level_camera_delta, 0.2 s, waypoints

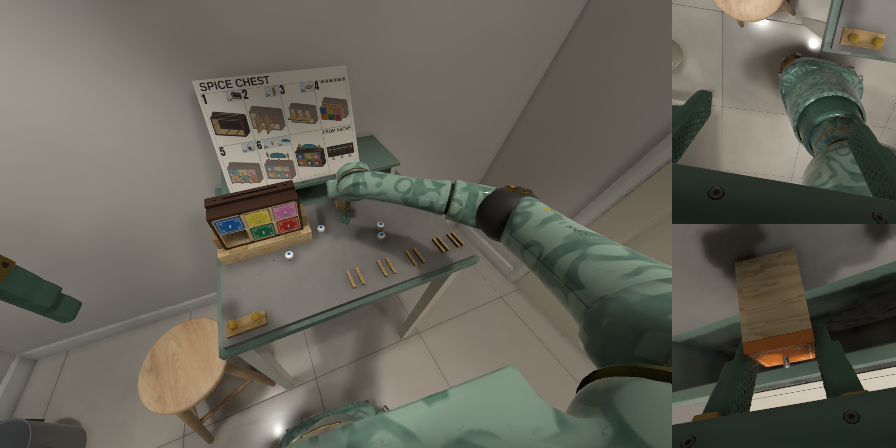R 22 461 553, -10 71 70, -99 0 -14, 43. L -327 220 69, 0 100 0, 96 0 27, 110. Base. Head -16 48. Camera 1345, 0 74 67, 100 0 0

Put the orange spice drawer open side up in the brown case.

R501485495500502500490 L500500500 B500500500 E501500
